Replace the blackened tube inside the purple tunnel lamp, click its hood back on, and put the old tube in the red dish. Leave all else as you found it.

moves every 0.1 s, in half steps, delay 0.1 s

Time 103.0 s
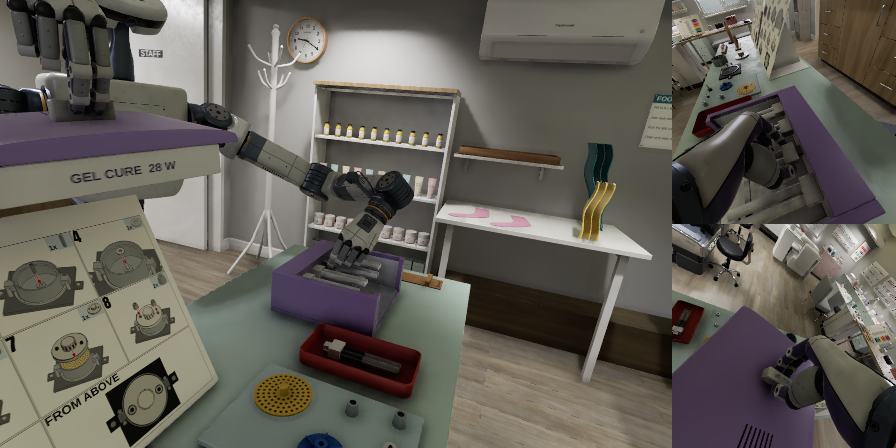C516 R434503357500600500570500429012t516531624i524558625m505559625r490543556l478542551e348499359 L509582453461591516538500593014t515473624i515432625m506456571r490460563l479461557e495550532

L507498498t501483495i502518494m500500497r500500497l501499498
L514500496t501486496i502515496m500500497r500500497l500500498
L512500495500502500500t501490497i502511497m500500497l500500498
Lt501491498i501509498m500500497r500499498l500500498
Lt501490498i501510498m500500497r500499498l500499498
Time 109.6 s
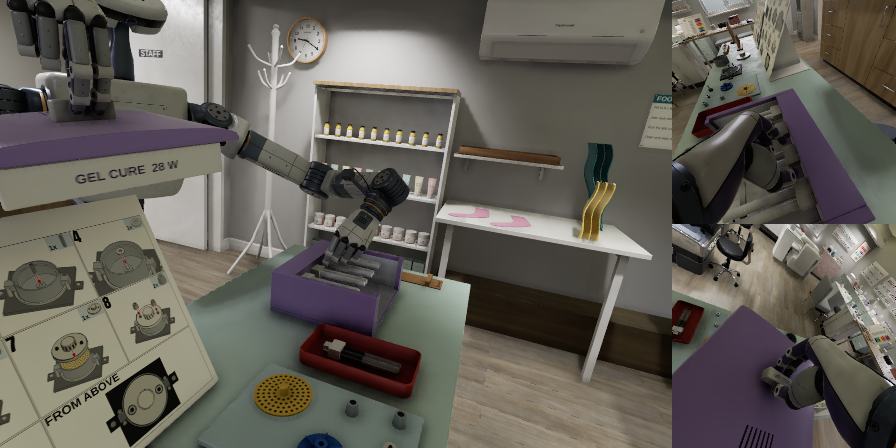C516 R434503357500600500570500429012t516531624i525558625m506559625r490543556l478542551e348499359 L507578453461591515536500593025t515481624i515424625m507457574r490460563l478461557e495548535

L499430502i500502500r500500502l500500502
L499428502t500499500r500500502
L499440502r500500502
L502458501i500501500l501500501
L500474500
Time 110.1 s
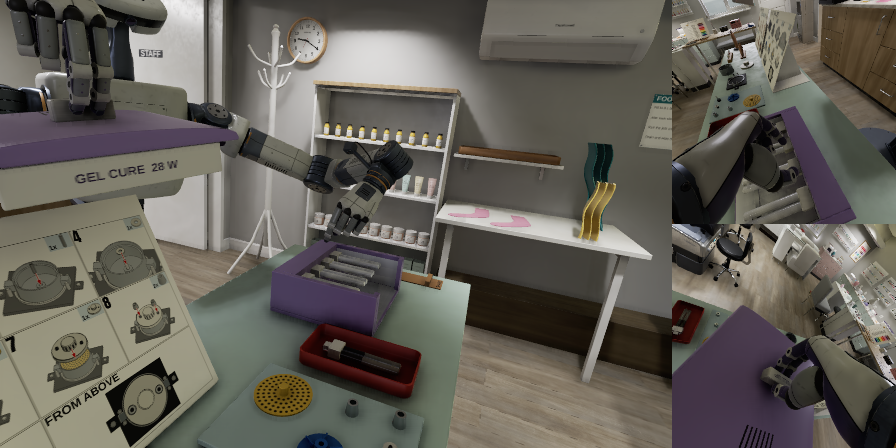C516 R434503357500600500570500429012t516531624i525558625m506559625r490543556l478542551e348499359 L507563454461591515536500593023t515480624i515426625m507457574r490460566l478461559e497543534

L500488500
hold
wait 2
B500500506
B500500516
B500500527
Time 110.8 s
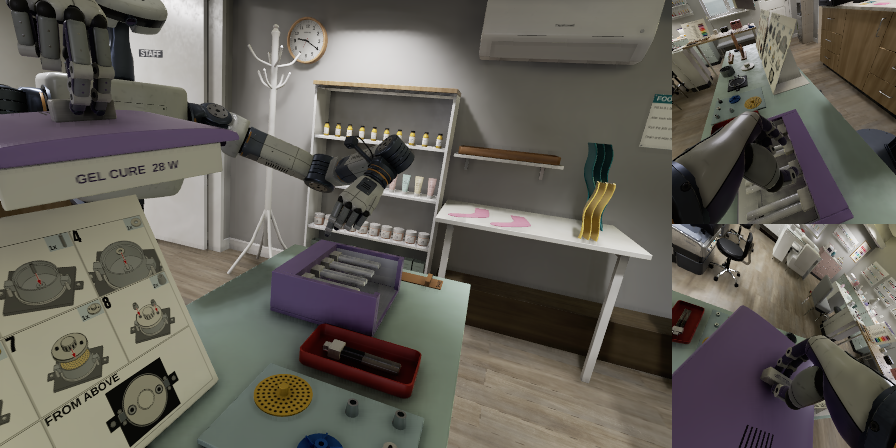C516 R434503357500600500570500429012t516531624i525558625m506559625r490543556l478542551e349499359 L507561454461591515535500594023t515480624i515427625m507457574r490460566l479461560e497543534

B500500538
B500499549
B500499559
B500499566
B500500573
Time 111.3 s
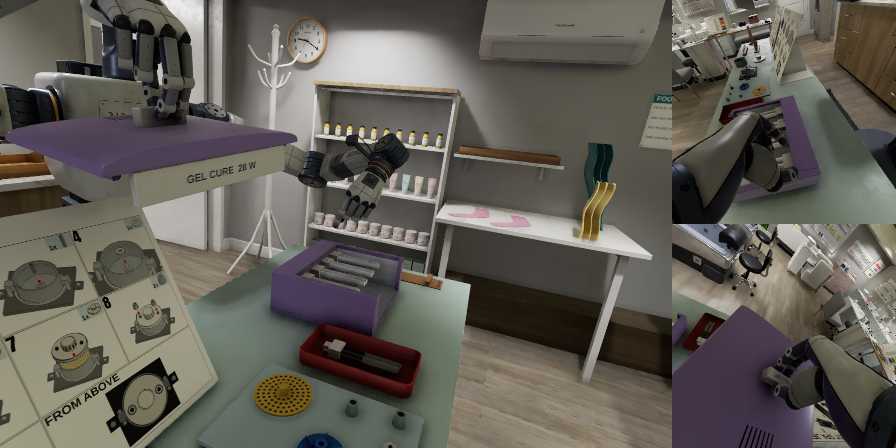C516 R456503371500600500582500442012t516531624i525558625m506559625r490543556l478542551e375499358 L512561479459591508518500598023t515480624i515427625m507457574r490460566l479461560e486543559

B500500577
B500499582
B500499583
B500499582
B500499580
